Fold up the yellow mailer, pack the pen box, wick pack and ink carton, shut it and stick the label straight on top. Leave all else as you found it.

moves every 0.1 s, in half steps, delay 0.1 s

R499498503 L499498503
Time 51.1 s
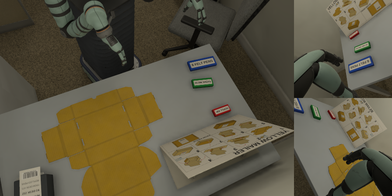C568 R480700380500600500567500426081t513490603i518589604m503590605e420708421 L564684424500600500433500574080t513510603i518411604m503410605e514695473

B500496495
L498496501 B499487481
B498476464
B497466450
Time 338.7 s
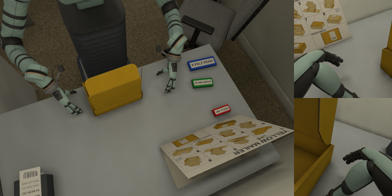C568 R436723333547587517535499406081t513489603i518589604m504590605e358708398 L534723359454586479458500591080t513510603i518411604m503411605e546708460

R471496510 B509514499
R471496510 B509513498
R469496509 B510513498
R469498509 B510513499
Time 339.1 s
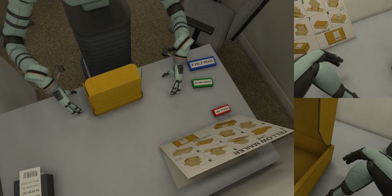C568 R436723333547587517535499406081t513489603i518589604m504590606e360706400 L541723357454586479459500591080t513510603i518411604m503411605e553708458

R472500507 B509513499
R473498509500498500500 B509513499
R474496511 B509512498
R475496508e490498512 B508512498
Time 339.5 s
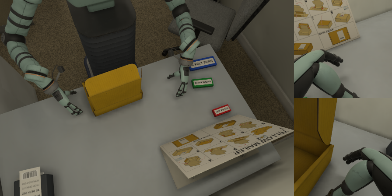C568 R437723333547587517536500407081t513489603i518589604m504590606e362705402 L548723355454586480459500591080t513510603i518411604m503411605e560708456

R474498507 B507511499
R477498507 B507510499
R479496506 B507510499
R480498506 B507509499
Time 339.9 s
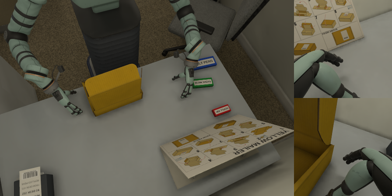C568 R436723333547587517535499406081t513489603i518589604m504590606e364704404 L553723353454586480459500591080t513510603i518411604m503411605e566708454

R483496506 B506508499
R483496506 B505508499
R485498506 B505507499
R488496506500498500500 B504506500
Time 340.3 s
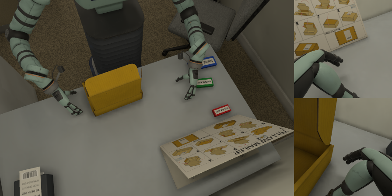C568 R436723332547587517535500406081t513489603i518589604m504590605e366703405 L557723352454586480460500592080t513510603i518411604m503411605e570708453

R489498505 B503505500
R491498505 B503504500
R493496504 B502503499
hold
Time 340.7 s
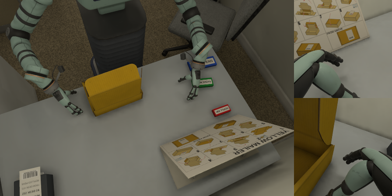C568 R437723333546587518536500407081t513489603i518589604m504590605e367702406 L559723351454586480460500592080t513510603i518411604m503411605e572708452

B501501500
R497498504
hold
hold
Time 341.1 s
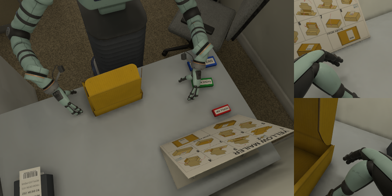C568 R437723333546587518536500407081t513489603i518589604m504590605e367702406 L560723351454587480460500592080t513510603i518411604m503411605e572708452

hold
hold
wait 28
L521496536504504487500t500498501i500502501m500502500
L544494572509508473500
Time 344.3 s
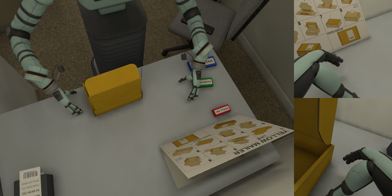C568 R437723332547587518536500407081t513489603i518589604m504590606e367702406 L561723354457589482461500592080t513510603i518411604m503411605e574708454

L552492584510508468500t500499501
L552492584512508467500
L551492582512510467500
L551494582512510467500
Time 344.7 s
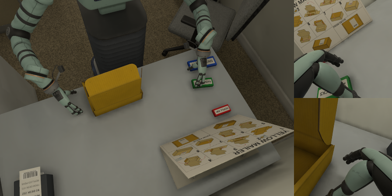C568 R437723333546587518536500407081t513489603i518589604m504590606e367702406 L573723373480598492467501594080t512509604i518413605m503412605e582702469

L551496582512508467500e524472564
L552498584511508469500e517474568
L554506583507506483500e509476579
L550516575504502494500
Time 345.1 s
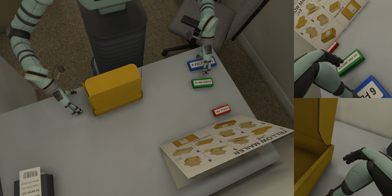C568 R437723333547587518536500407081t513489603i518589604m504590605e367702406 L583723388499600499472501596080t513509604i518413605m503412605e586698480

L531512547
hold
hold
hold
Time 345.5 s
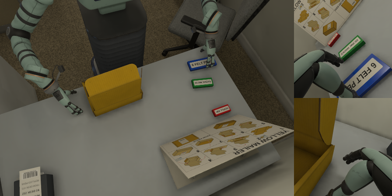C568 R437723333546587518536500407081t513489603i518589604m504590606e367702406 L589725397500600500473500596080t513509604i518413605m503412605e585695491

hold
hold
hold
hold
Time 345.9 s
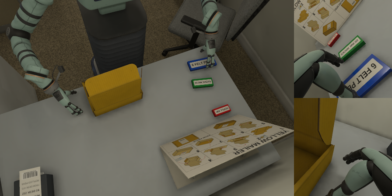C568 R437723333546587518536500407081t513489603i518589604m504590605e367702406 L589725396500600500473500596080t513509604i518413605m503412605e585695491

hold
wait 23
L502520504
L503540505
L502538504
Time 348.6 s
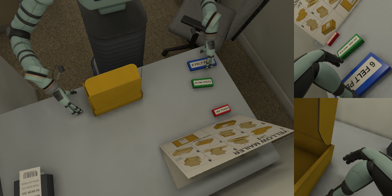C568 R437723333546587518536500407081t513489603i518589604m504590605e367702406 L589730397500600500473500596080t513509604i518413605m503412605e583697492

L501526502
L499522503
L499520503
L501512502
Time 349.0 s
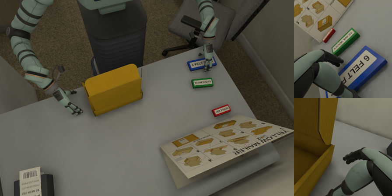C568 R437723333546587518536500407081t513489603i518589604m504590606e367702406 L589736397500600500473500596080t513509604i518413605m503412605e581700493

hold
hold
L498496501
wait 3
Lt500499500i500501500m500502500
Lt500496501i500504500m500505500
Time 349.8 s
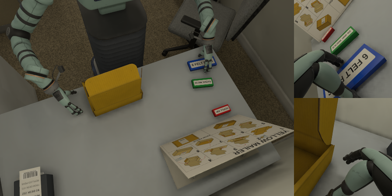C568 R437723333546587518536500407081t513489603i518589604m504590606e367702406 L589736397500600500473500596080t513509604i518413605m503412605e581700493

Lt500493500m500505500
Lt500494500i500501499m500505500
Lt500495500i500498499m500505500
Lt500495500i500497498m500505500
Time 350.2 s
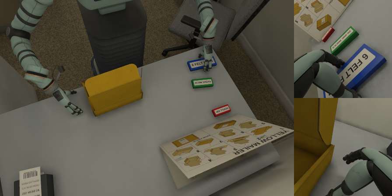C568 R437723333546587518536500407081t513489603i518589604m504590606e367702406 L589736397500600500473500596069t513502604i518421607m503418605e581700493

Lt500495500i500493498m500505500
Lt500495500i500492498m500505500
Lt500495500m500505500
Lt500495500m500505500
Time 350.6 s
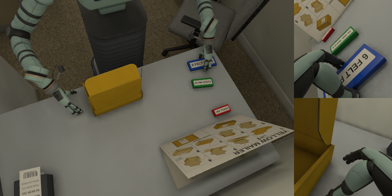C568 R437723333546587518536500407081t513489603i518589604m504590605e367702406 L589736397500600500473500596063t513496604i518416606m503425605e581700493

Lt500495500m500505500
Lt500495500m500505500
Lt500498500i500501500m500501500
Lt500494500i500504501m500501500
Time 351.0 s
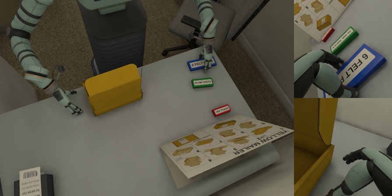C568 R437723333546587518536500407081t513489603i518589604m504590605e367702406 L589736397500600500473500596059t513493604i518413605m503428605e581700493

Lt500492500i500505502m500502500
hold
Li500504501m500505500
Lm500506499
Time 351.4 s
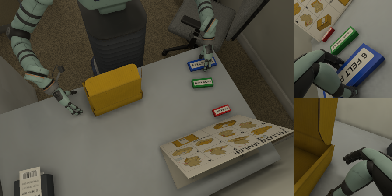C568 R437723333546587518536500407081t513489603i518589604m504590606e367702406 L589736397500600500473500596055t513490605i518419607m503427606e581700493

hold
hold
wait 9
Lt498494499
hold
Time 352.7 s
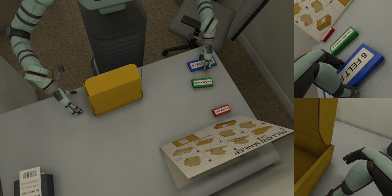C568 R437723333546587518536500407081t513489603i518589604m504590605e367702406 L589736397500600500473500596053t513491605i517422607m503427605e581700493

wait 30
Lt500494500
hold
hold
hold
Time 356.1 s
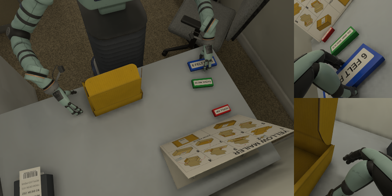C568 R437723333546587518536500407081t513489603i518589604m504590605e367702406 L589736397500600500473500596053t512491604i517422607m503427605e581700493

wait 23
L499486503
L498472501
L492448497
L480432492500502500500
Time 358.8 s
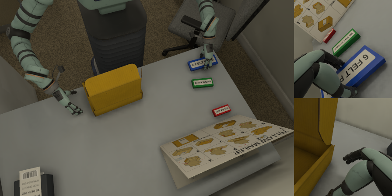C568 R437723333546587518536500407081t513489603i518589604m504590605e367702406 L589730397500600500473500596053t512491604i517422607m503427605e583697492

L453446479500504500500e514496466
L426468466500506500500e500516448
L414478459500508500500e497520437
L412480460500508500500e494520431
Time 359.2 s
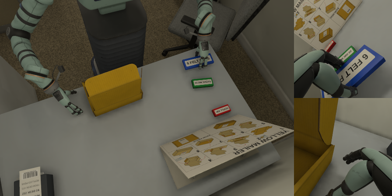C568 R437723333546587518536500407081t513489603i518589604m504590605e367702406 L575722390500600500477500597053t512491604i517422607m503427605e585699482

L412480460500508500500e488522428
L411480462499508503500
L411480471499508503500
L408480482500508500500
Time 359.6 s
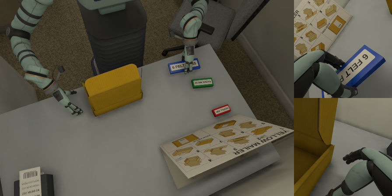C568 R437723333546587518536500407081t513489603i518589604m504590606e367702406 L555719381500600500482500598053t512491604i517422607m503427605e581703466

L406480492500508500500
L404480497499508503500
L403480500499508503500
L404480502500508500500e446520438
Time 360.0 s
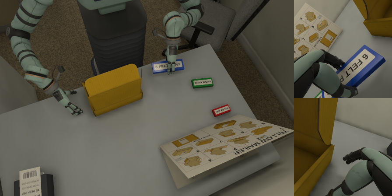C568 R437723333546587518536500407081t513489603i518589604m504590606e367702406 L534715379500600500488500599053t512491604i517422607m503427605e574707452

L405482499500508500500
L404484497
L404488493501498502500
L403490491501494502500
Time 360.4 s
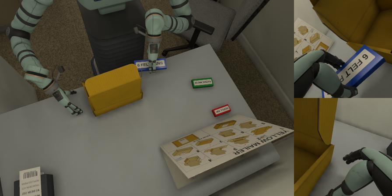C568 R437723333546587518536500407081t513489603i518589604m504590605e367702406 L513712378500600500490500600053t512491604i517422607m503427605e558711439

L402492489498494501500e417504448
L405492486498492501500e441482438
L410494474501488502500e455462426
L416496462501484502500e461446419
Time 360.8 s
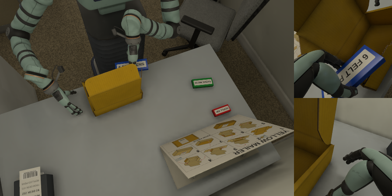C568 R437723333546587518536500407081t513489603i518589604m504590605e367702406 L491711373500600500483500599053t512491604i517422607m503427605e543708425

L419496456499482503500e461434419
L425496451499482503500e462424421
L447498435498480501500e476410422
L473504422499480503500e483416437
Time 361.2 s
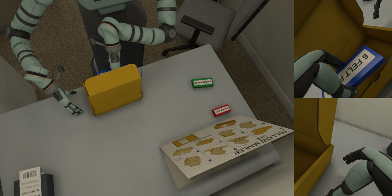C568 R437723332547587518536500407081t513489603i518589604m504590605e367702406 L475712361501600500469500595053t512491604i517422607m503427605e535692407

L491526439499486503500e489456470
L500554469499492503500e495494496
L503572489e504512507
L504578500e505518511
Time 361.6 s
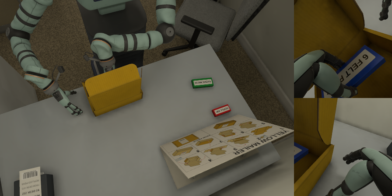C568 R437723332546587518536500407081t513489603i518589604m504590605e367702406 L474723352501600500462500593053t512491604i517422607m503427605e533688404

L504560503
L503538501
L503526501
L502520504
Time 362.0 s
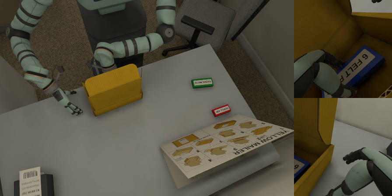C568 R437723332547587518536500407081t513489603i518589604m504590605e367702406 L474734351500600500462500593053t512491604i517422607m503427605e533690406

L502508504
hold
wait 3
L504496503
hold
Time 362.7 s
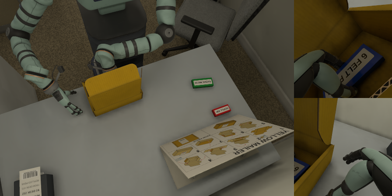C568 R437723332547587518536500407081t513489603i518589604m504590606e367702406 L474735352500600500462500593053t512491604i517422607m503427605e534691406

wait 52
Lt500496500i500499500m501504500
Lt500499500m500501500
Lt500501500m500499500
Lt500501500i500499500m500499500
Lt500502500i500499500m500498500
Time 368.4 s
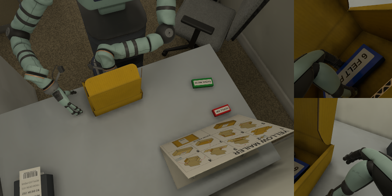C568 R437723332547587518536500407081t513489603i518589604m504590605e367702406 L475735352500600500462500593056t512492605i517421607m503426605e534691406

Lt500503500m500497500
Lt500509500i500497499m500492500
L501498502t500510500i500494499
Li500493498
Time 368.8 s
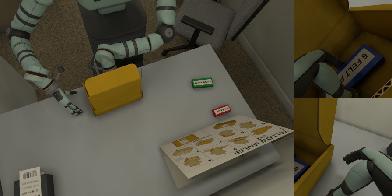C568 R437723333547587518536500407081t513489603i518589604m504590605e367702406 L475735352500600500462500593068t512499605i517419607m503419606e534691406

Li500493498
hold
Li500499500
L501490502i500502501
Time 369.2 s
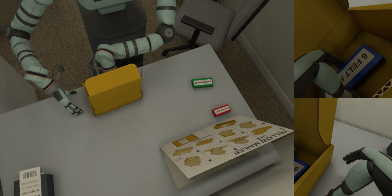C568 R437723332547587518536500407081t513489603i518589604m504590605e367702406 L474736352500600500462500593075t512503605i518412605m503418605e534691406

L501474502i500503501
L502452504i500504501
L502424504i500502500e500480487
L503410510500502500500i500502500e502478486
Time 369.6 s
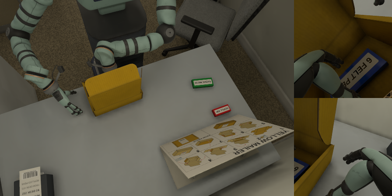C568 R437723332547587518536500407081t513489603i518589604m504590606e367702406 L475726352500600500462500593073t512503605i517417606m503418605e534689405

L505422531500506500500e509490495
L510442555499512498500e529488496
L524464573499516498500e554478495
L541482580502518499500e570490505
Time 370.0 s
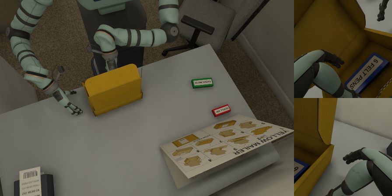C568 R436723333547587518536500407081t513489603i518589604m504590605e367702406 L477713362500600499470501595073t512503605i517418606m503418605e541685404

L565494570502520499500
L583500556502520499500
L591500546502516499500
L595500537502514499500
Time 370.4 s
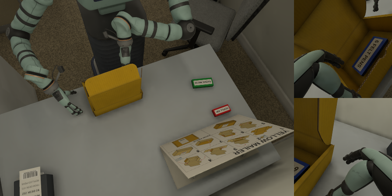C568 R437723332547587518536500407081t513489603i518589604m504590605e367702406 L493712375500600499484501599073t512503605i517418606m503418605e561687412

L599502526502512499500
L600504516502510499500
L601506509502506499500
L601506500
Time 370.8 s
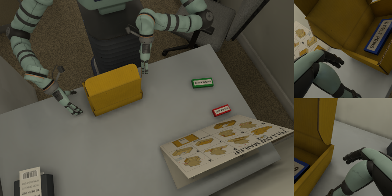C568 R437723333547587518536500407081t513489603i518589604m504590605e367702406 L515713378500600500492500600073t512503605i517418606m503418605e582684429

L601506491
L599508487
L598510486500498500500
L600510485499496498500
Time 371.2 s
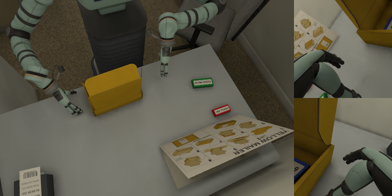C568 R437723333547587518536500407081t513489603i518589604m504590605e367702406 L537716376499600500491500600073t512503605i517418606m503418605e594678445

L600508485499496498500
L598508486500496500500
L597508484
L597510484500496500500
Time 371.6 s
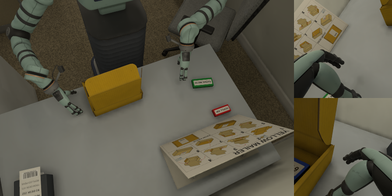C568 R437723333547587518536500407081t513489603i518589604m504590606e367702406 L559718372500600500489500599073t512503605i517418606m503418605e600671457

L598514486
L596516485
L595522483
L582524485
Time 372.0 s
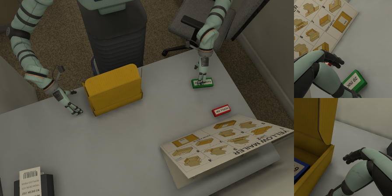C568 R437723333546587518536500407081t513489603i518589604m504590605e367702406 L581723369499600501488499599073t512503605i517418606m503418605e601668461

L544512493
L511502499
hold
hold
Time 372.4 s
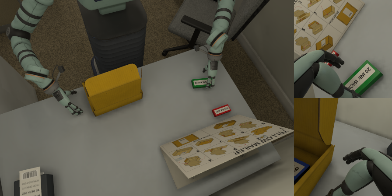C568 R437723333546587518536500407081t513489603i518589604m504590605e367702406 L587725367500600501487499599073t512503605i517418606m503418605e601668462

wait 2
L498496501
L496496502
L496498502
hold
